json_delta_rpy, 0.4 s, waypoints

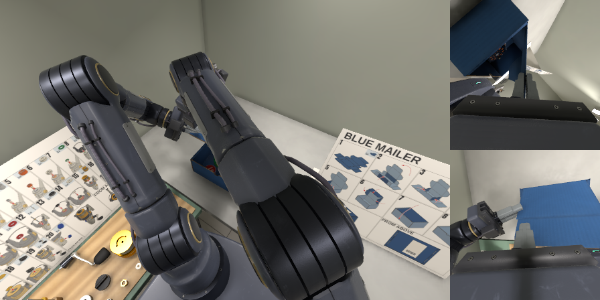R 345 324 252, 26 20 -94, 1 -98 -20, 0. L 385 362 159, 33 -88 -34, 69 -3 73, 4. Base. Head 33 52. Camera 35 44 668, 52 33 -79, 54 -84 0

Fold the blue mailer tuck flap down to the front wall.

{"right": {"position": {"x": -22.3, "y": -21.2, "z": -13.5}, "rotation": {"roll": -0.1, "pitch": 0.1, "yaw": 2.8}}, "left": {"position": {"x": 0.1, "y": 0.2, "z": -0.1}, "rotation": {"roll": -0.1, "pitch": -0.2, "yaw": 0.0}, "grip": 0.05}, "base": {"forward": 0.1, "left": 0.1, "turn_left": 0.0}}
